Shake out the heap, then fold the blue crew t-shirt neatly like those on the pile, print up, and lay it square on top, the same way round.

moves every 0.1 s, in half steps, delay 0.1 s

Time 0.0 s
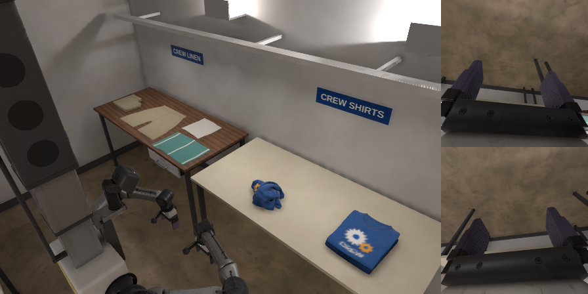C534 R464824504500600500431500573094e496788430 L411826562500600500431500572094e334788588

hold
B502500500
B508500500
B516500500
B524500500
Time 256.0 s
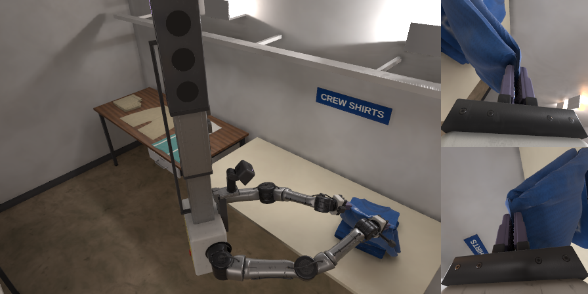C534 R684807526578540548466592479004e576815475 L650807561586540531538408513007e548809595

R487416500504500492500 L487416500504500492500
R480418496504500492500 L480418496504500492500
R474422492504500494500 L474424492502500493500
R471430491502500495500 L472432493502500495500
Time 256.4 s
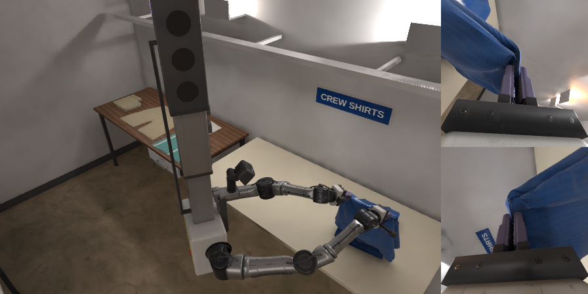C534 R681788527580534549471594482004e575806476 L647787561589534531532406511007e546800594

R476444491502500495500 L476444491502500495500
R481460494 L481460494
R490478497 L488478496
R497492497
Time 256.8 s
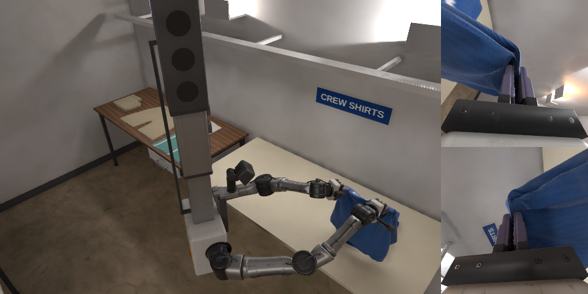C534 R676777525581532550473595483004e574802472 L642777559589531532530405510007e544794594

R500500500
hold
hold
hold
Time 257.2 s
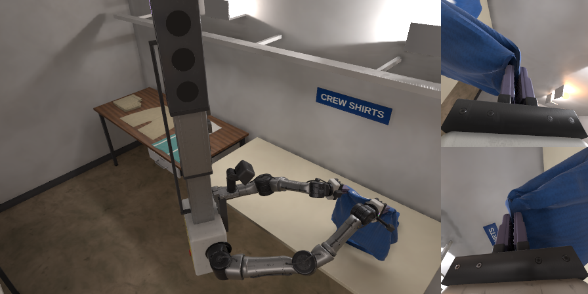C534 R676777525581532550473595483004e574802472 L642777559589531532530405510007e544793594

hold
hold
hold
hold
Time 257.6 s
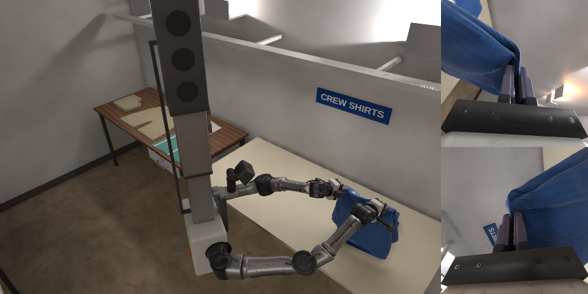C534 R676777525581532550473595483004e574802472 L642777559589531532530405510007e544794594

hold
hold
hold
hold
